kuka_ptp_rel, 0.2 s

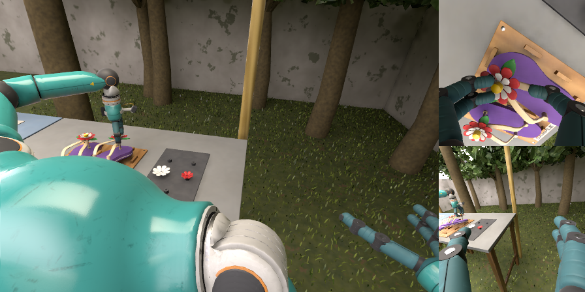R joints 1 30 97 128 129 -88 67, 230 -453 256, 87 48 -7, 48 -88 -8, 126, tips 0 -75 146, 12 74 147, -12 74 147. L joints 99 83 -66 93 -83 91 -109, 542 349 84, 1 0 -100, -80 -60 0, 47, tips 0 32 130, 12 -32 131, -12 -31 127. Torso joints 381. Base. Camera -135 -252 551, 83 23 -50, 30 -95 6

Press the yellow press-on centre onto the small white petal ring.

L: PTP_REL {A1 0.01, A2 0.08, A3 0.03, A4 0.17, A5 0.04, A6 0.03, A7 0.10}
L: GRIP(52.9)
L: SET_index({index_x 0.0, index_y 1.8, index_z 0.0})
L: SET_middle({middle_x 0.0, middle_y -0.4, middle_z 1.4})
